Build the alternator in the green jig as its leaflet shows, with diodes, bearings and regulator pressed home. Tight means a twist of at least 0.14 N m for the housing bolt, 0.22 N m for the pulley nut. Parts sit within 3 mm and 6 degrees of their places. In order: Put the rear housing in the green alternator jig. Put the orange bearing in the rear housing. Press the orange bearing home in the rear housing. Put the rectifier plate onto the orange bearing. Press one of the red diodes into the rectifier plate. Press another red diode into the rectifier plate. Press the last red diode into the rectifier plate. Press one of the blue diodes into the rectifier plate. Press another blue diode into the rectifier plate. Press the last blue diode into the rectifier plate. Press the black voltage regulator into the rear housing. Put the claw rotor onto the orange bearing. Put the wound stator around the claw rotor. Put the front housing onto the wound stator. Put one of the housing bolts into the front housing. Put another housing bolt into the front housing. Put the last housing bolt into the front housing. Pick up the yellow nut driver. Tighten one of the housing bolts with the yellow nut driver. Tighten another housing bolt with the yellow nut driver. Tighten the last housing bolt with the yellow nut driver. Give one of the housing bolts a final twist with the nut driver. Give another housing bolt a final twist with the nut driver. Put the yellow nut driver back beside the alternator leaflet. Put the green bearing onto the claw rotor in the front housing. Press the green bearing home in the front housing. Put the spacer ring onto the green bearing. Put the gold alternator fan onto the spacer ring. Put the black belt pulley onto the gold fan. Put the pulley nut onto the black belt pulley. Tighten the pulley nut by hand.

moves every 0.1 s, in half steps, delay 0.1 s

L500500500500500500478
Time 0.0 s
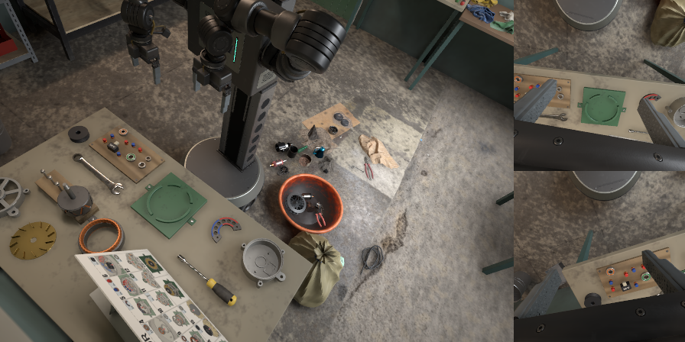C554 R436689476500600500574500433110e388604511 L496667430500600500574500433110e548585396

L504502495500496500500
L508508487500490500500
L518518470500480500500
L528528450500468500500
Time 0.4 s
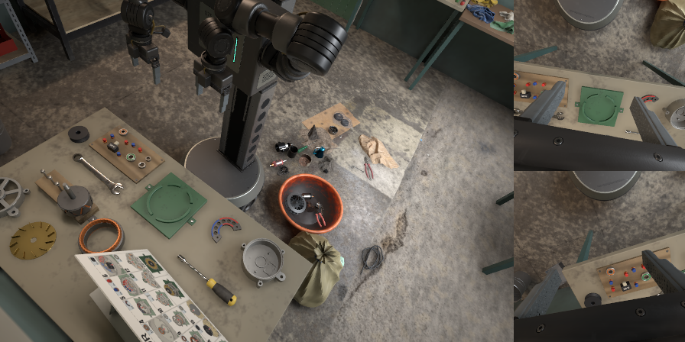C554 R436689476500600500574500433110e388604511 L498669426500600500581500441088e550587394

L536538431500454500500e554526475
L544544418500446500500e565526480
L548546413500442500500e568534478
L549548412498440501500e566534482
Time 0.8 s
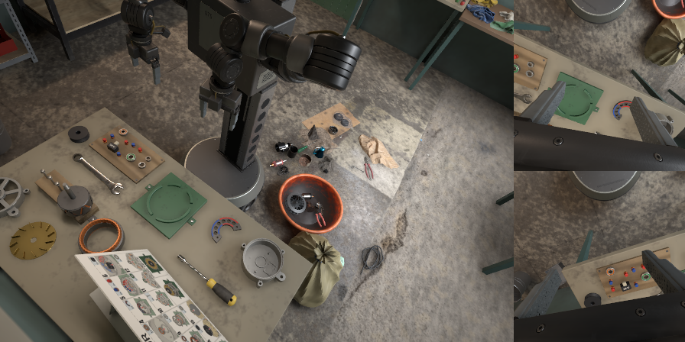C554 R436689476500600500574500433110e388604511 L506677411500600501596500471088e562594389

L548548410498438501500e561540482
L547548411498440501500e559546482
L548550410499440498500
L548550410499440498500
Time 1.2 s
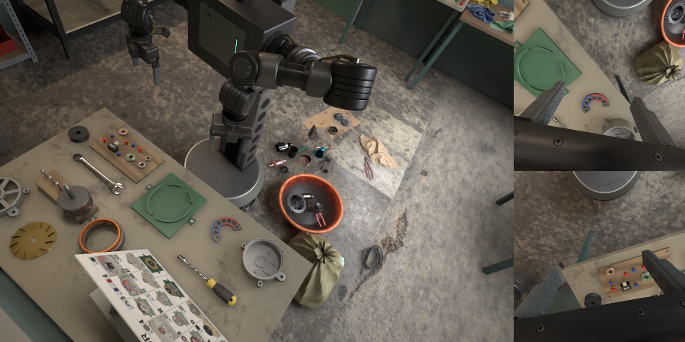C554 R436689476500600500574500433110e388604511 L517689390500600501598500519088e575603385

L548548410498440501500
L548548410498438501500
L548548410499440498500e537542493
L548548410499440498500e528536494
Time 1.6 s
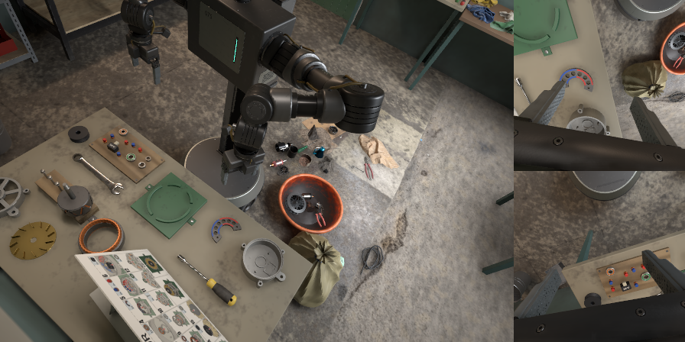C554 R436689476500600500574500433110e388604511 L526698375500600501584500554088e584614382

L547548409497440500500
L547548411497440500500
L548548410497440500500
L548548410498438501500
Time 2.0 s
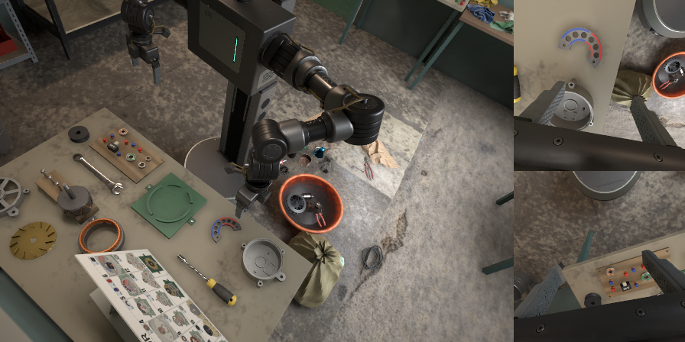C554 R436689476500600500574500433110e388604511 L536708356500600501554499584088e588622381

L547548409498438501500
L547548409498440501500
L542544415499446498500
L536538424497450500500
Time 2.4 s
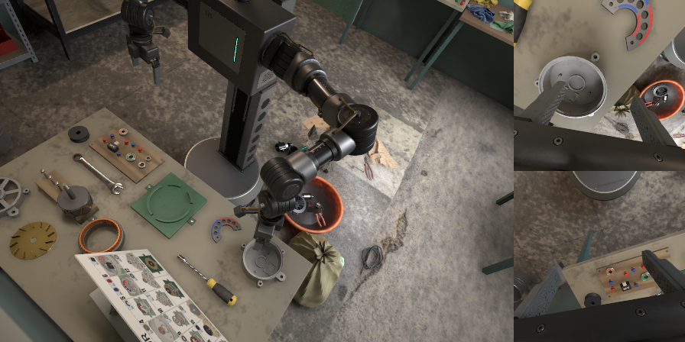C554 R436689476500600500574500433110e388604511 L547719336500600501510499599088e587629378

L527528443497462500500
L519518461498476501500e490524493
L507508480498488501500e494520495
L504504492497494500500
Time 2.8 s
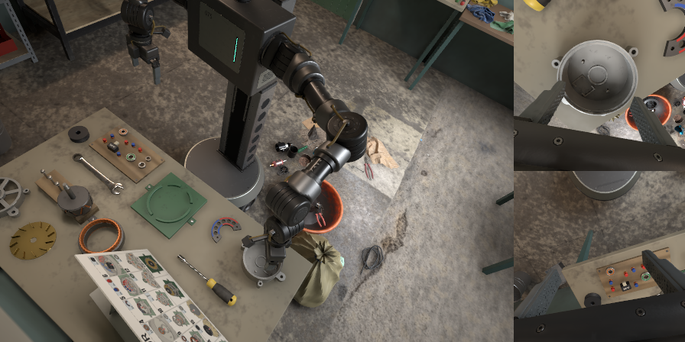C554 R436689476500600500574500433110e388604511 L550723329500600501494499600088e584634377

L499500498
hold
hold
hold
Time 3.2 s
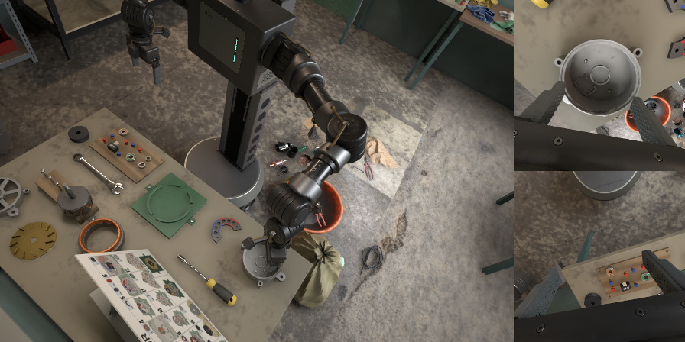C554 R436689476500600500574500433110e388604511 L550723329500600500493500600088e584634377

hold
L500506500
L500514500
L500526500
L500534503
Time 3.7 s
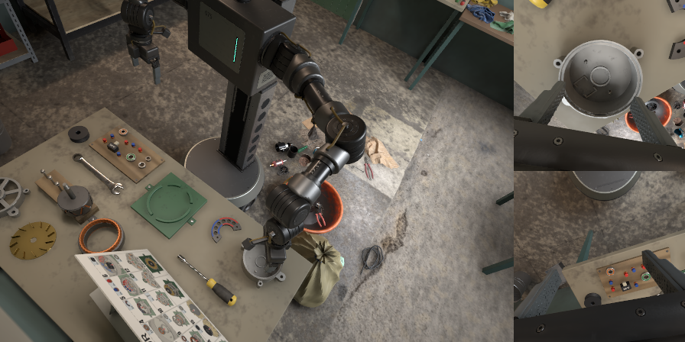C554 R436689476500600500574500433110e388604511 L550726329500600500493500600088e584635376

L500536503
L501530502501500502500
L501526502
L501526502e499522498
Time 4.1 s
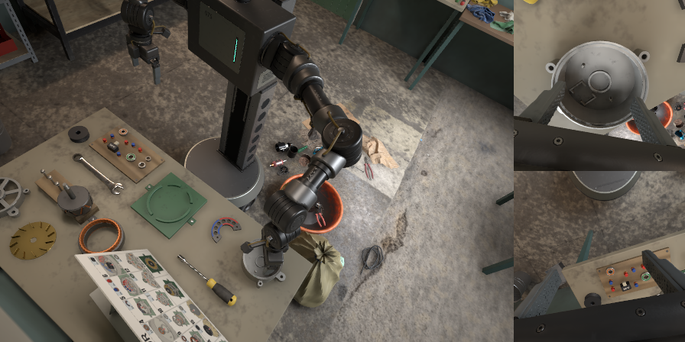C554 R436689476500600500574500433110e388604511 L550733330499600500493500600088e583639376

L500528500e500524497
L500528500
L500522500
L500516500500500500520
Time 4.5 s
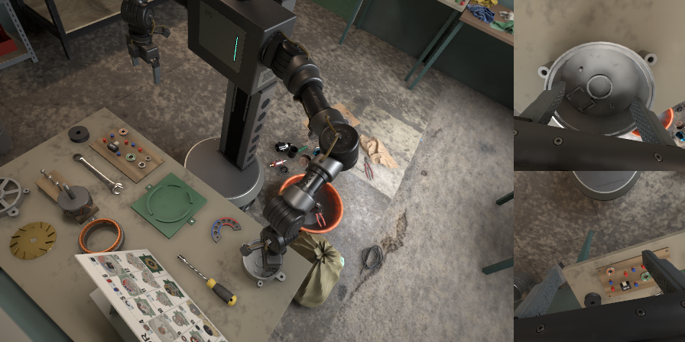C554 R436689476500600500574500433110e388604511 L550738330499600500493500600088e582643375

L498506501
L498502501
L500502500
hold
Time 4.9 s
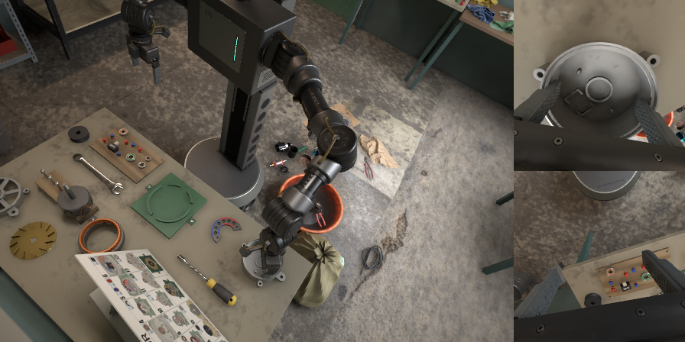C554 R436689476500600500574500433110e388604511 L550739330499600501493499600101e582643375

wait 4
L500490500
L500480500
L491468504499496498500
L479464513499488498500
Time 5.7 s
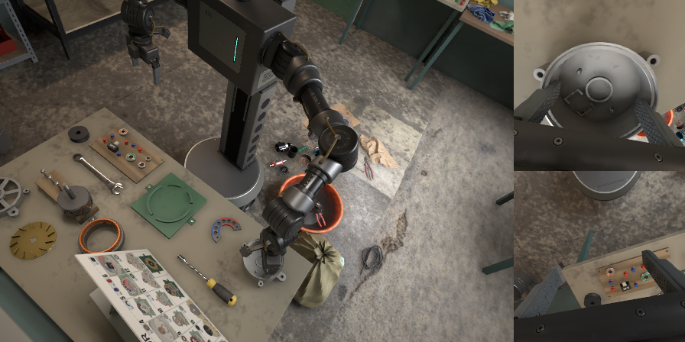C554 R436689476500600500574500433110e388604511 L550737330500600501492499600101e583642375

L459468525500478500500
L440480537500468500500
L422488545500458500500
L409488552500450500500
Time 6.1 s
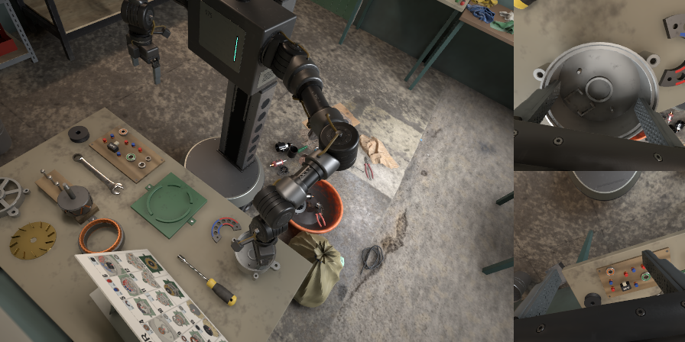C554 R436689476500600500574500433110e388604511 L538732336500600500470500596101e580641375

L405486557500448500500
L401486558500448503500
L404488558501448502500e442488493
L405486557501446502500e434482494
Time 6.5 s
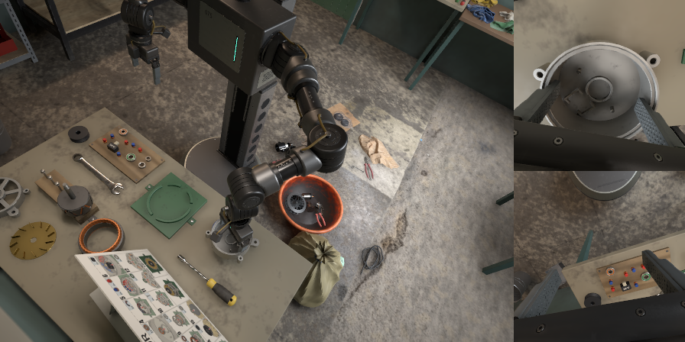C554 R436689476500600500574500433110e388604511 L518731348499600500437500578101e570641373

L405484557500446500500e428480496
L404484558500448500500e424480498
L404486558500448500500e417486501
L404488558501446502500e415486505
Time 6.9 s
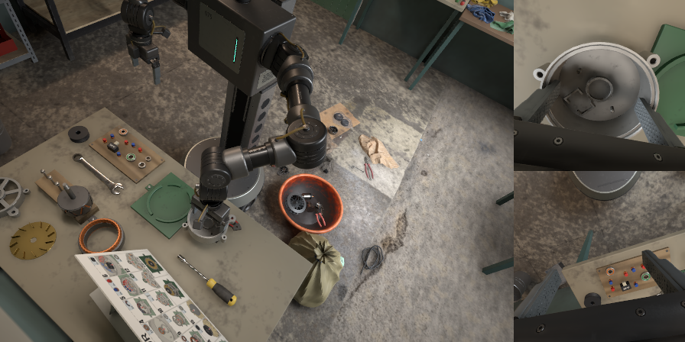C554 R436689476500600500574500433110e388604511 L499729359500600500412500548101e554637372

L404488558501446502500e413486509
L407486556500448500500e411492513
L412486552500452500500e417496516
L421488548500456500500e421488521
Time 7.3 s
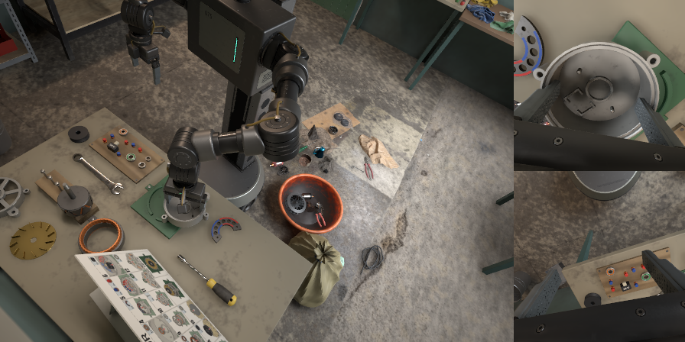C554 R436689476500600500574500433110e388604511 L479727371500600500401500512101e536636375

L438492538501466502500e441486518
L457496526501478502500
L479504513500488500500
L494508505
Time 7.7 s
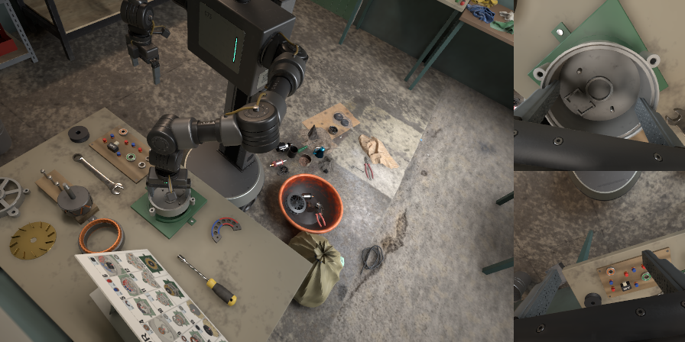C554 R436689476500600500574500433110e388604511 L469727376499600500400499493101e527635378

L501508502
L500504500
hold
hold
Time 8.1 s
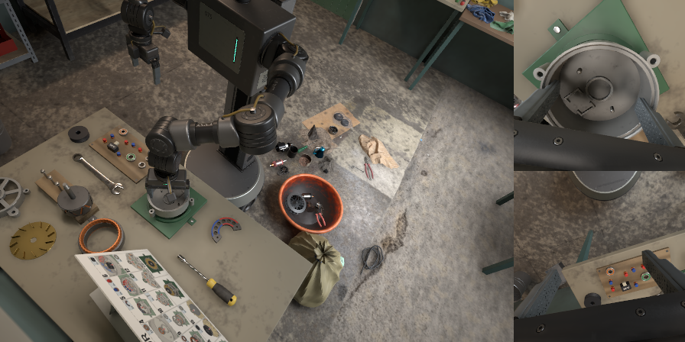C554 R436689476500600500574500433110e388604511 L469729376499600500400499493101e526636378

hold
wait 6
L502500503
L502506503
L504512505
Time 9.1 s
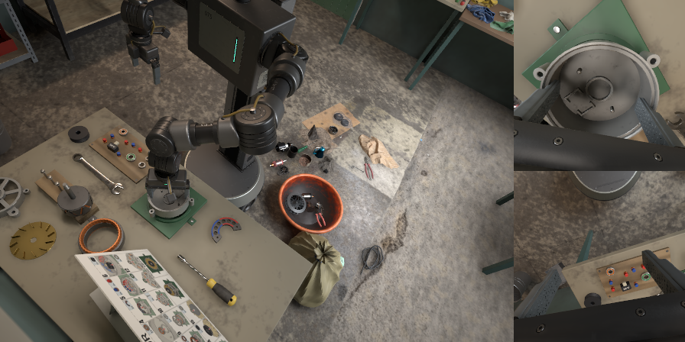C554 R436689476500600500574500433110e388604511 L470731376499600500400499493101e526637378

L504514505
L502512503
L500510503
L498510501
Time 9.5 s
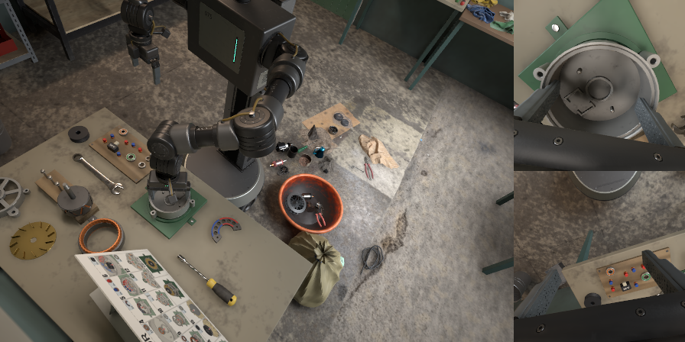C554 R436689476500600500574500433110e388604511 L470734377499600500400499493101e526639377

L501510502
L501510502
L501504502
hold
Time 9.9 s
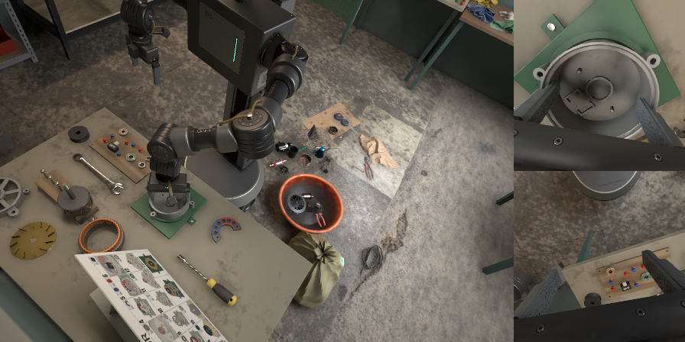C554 R436689476500600500574500433110e388604511 L470736377500600499400500493101e525641378

hold
L503500500
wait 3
R496506495500506500460 L501500502501498502490
R492516489500514500460e502500496 L501498502501498502490
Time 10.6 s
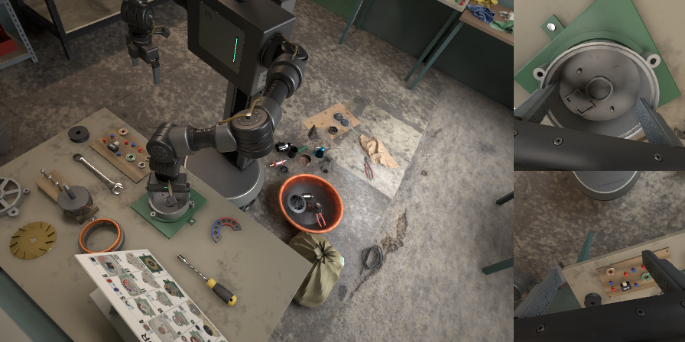C554 R436689476500600500574500433110e388604511 L470736377500600499400500493101e525641378

R483534477500526500460e503504490 L501490502501500502490
R474550467500538500460e505510484 L502476499501500502496
R465566456500552500460e501526474 L502458499
R458576449498560501470e495544469 L503446498
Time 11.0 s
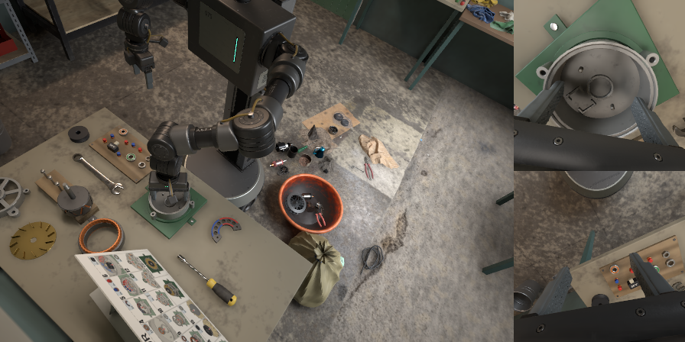C554 R432697471500600501558500418064e389607508 L470733377499600500400499493091e527638377

R457580448498562501500 L516452491500496500500
R455582446498564501500 L534468485500490500500
R457580445498564501500 L557488473500486500500
R458580446498564501500 L576500462500480500500
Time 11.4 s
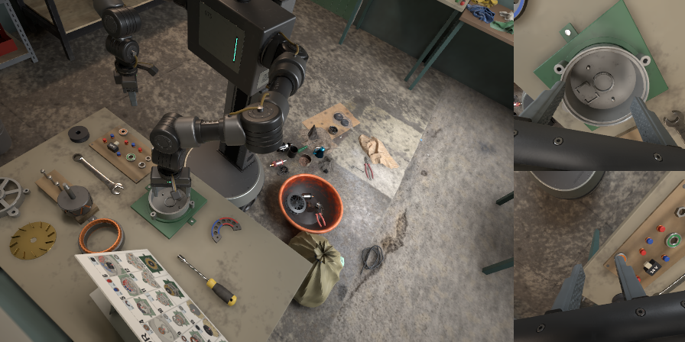C554 R423714460500600501516501401042e387621501 L475724375499600499401499489088e534633376

R463570453498556501500 L591508455502476499500
R468560459498548501500 L597508453502476499500e589502487
R477542472498534501500 L597508453500476500500e590504491
R487526482498522501500 L599508452500474500500e591506495
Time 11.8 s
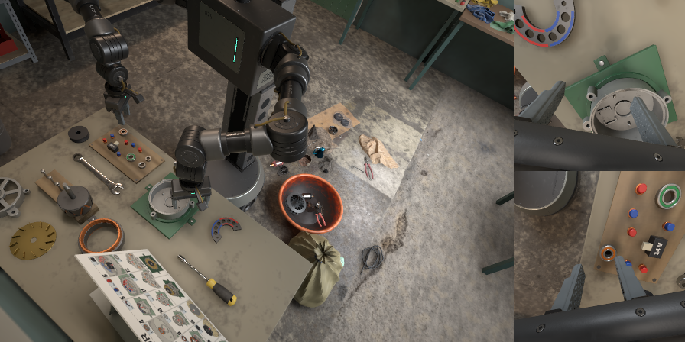C554 R415729450500600501476501403042e387632496 L496726364499600500405499470088e553634373

R494510492 L599510452502474499500e589508499
L599508452500474500500
L599508452500474500500
R500500500 L599508452499474498500
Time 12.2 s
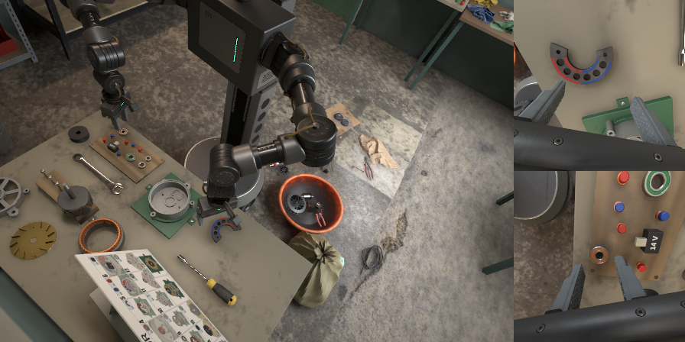C554 R415730449500600500472500404042e387633496 L514728355499600500411499455088e571637373

L598508451500476497500
L596508452502476499500
L588508458500478500500
L574508466499480498500e544502512
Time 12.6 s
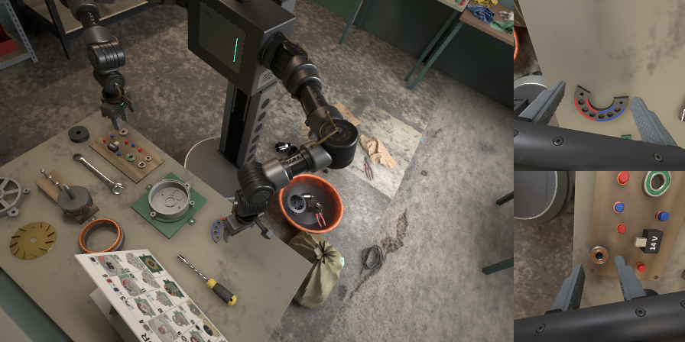C554 R414730449500600500472500404042e387633496 L534729345499600501420500440088e584640376

L551504475499486498500
L530500483500492500500
L514500492500496500500
hold
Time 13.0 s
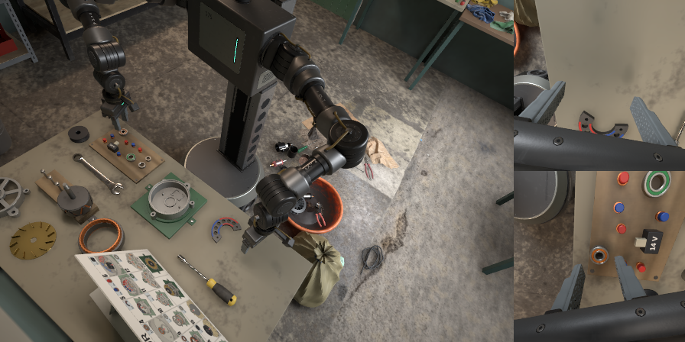C554 R414730449500600500472500404042e387633496 L544730341499600501426500433088e588640377

hold
hold
hold
hold
R500506500
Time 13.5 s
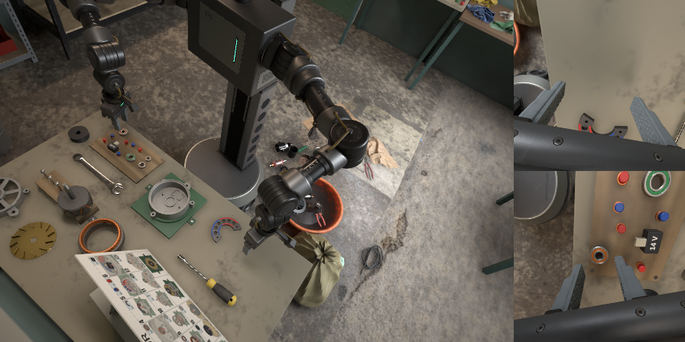C554 R414730449500600500472500404042e387633496 L544730341500600501426500433088e588640377

R500512500
R498524501
R497532502
R497532502
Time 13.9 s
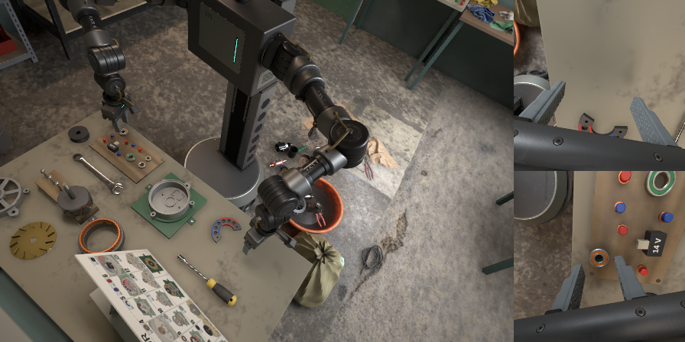C554 R414734449500600500473500404042e387637495 L544730341500600501426500433088e587640377

R497528502
R498524501499500498500
R500520500
R500516500
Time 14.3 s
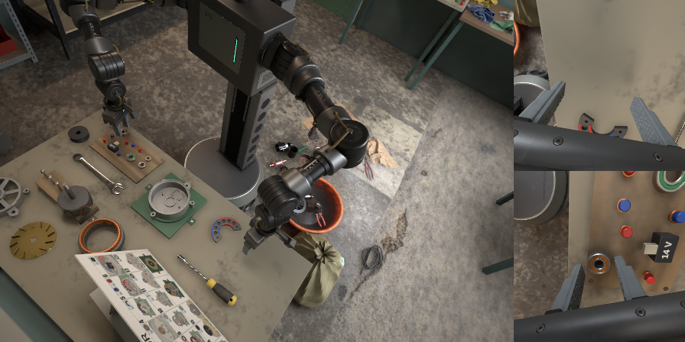C554 R414740449500600500472500404042e387641495 L544730341500600501426500433088e587640377

R500510500
R500506500
hold
hold
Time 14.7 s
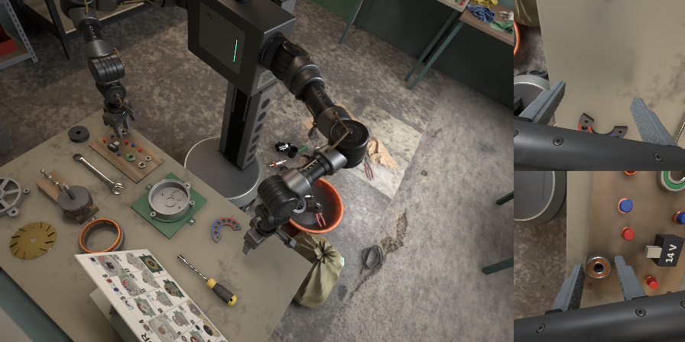C554 R414741449500600500472500404042e387642495 L544730341500600501426500433088e587640377

R501498502500500500460
hold
hold
hold
hold
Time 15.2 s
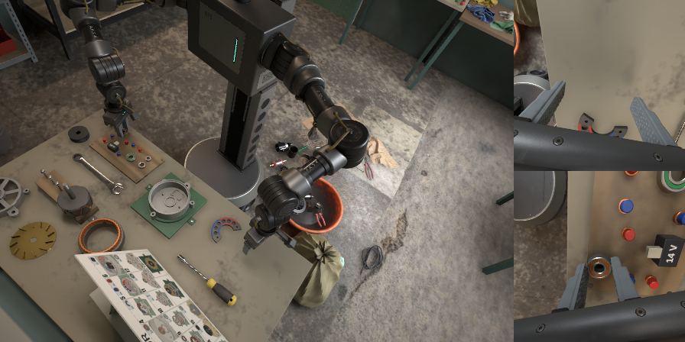C554 R414741449500600500472500404031e387642495 L544730341500600501426500433088e587640377

hold
R498494501
R498486501500504500500
R495480511500514500500
R494478522500526500500
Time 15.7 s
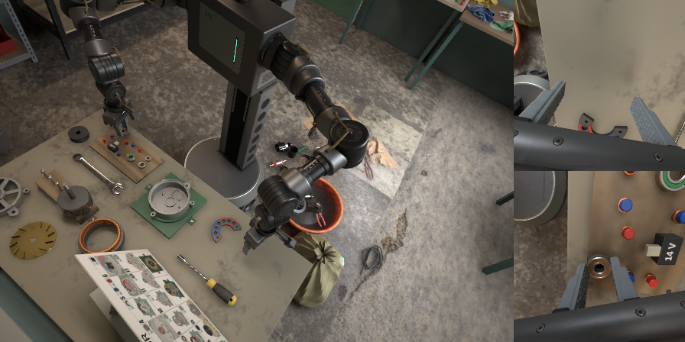C554 R414739449500600500470500404031e386640496 L544730341500600501426500433088e587640377

R488472538500544500500e478480534
R483468555500562500500
R478462568500576500500
R477458577502586499500
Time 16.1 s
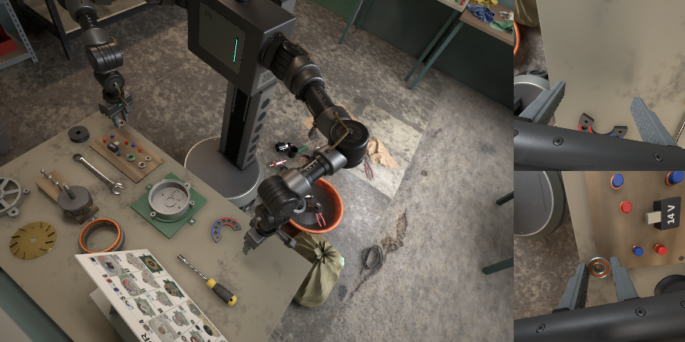C554 R411734458500600499439499421031e380636506 L544730341500600501426500433088e587640377

R475458578502588499500
R476458575502588499500e472462573
R480462567500580500500e483452562
R485468558500568500500e485462558
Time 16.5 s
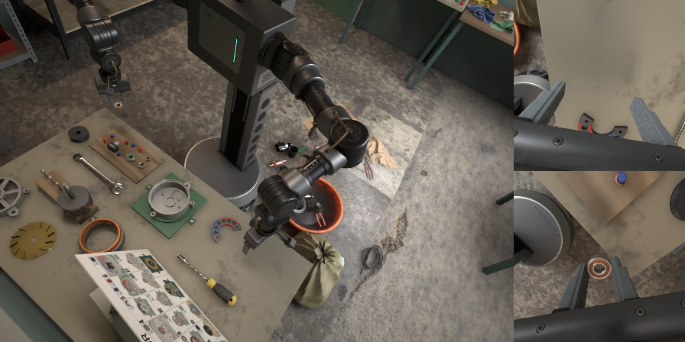C554 R405724475500600499402500478031e374629521 L544730341500600501426500433088e587639377

R488478541502548499500e491482542
R491486524502530499500
R495494511
R500498503500504500500
